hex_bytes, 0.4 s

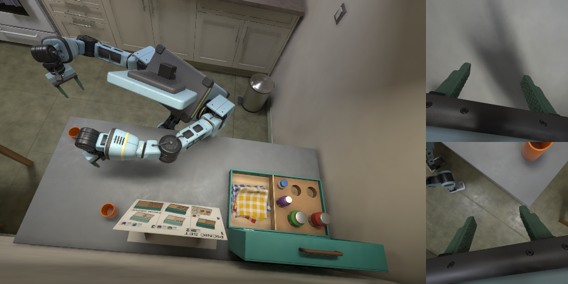R -589 927 685, 17 97 -17, -72 1 -69, 72. L -377 973 349, 1 100 1, 67 -1 74, 84. Base. Camera 1111, 12 90 43, 99 -13 0

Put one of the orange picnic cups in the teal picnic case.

8008008008008008005848008008008008008003C494653E57C
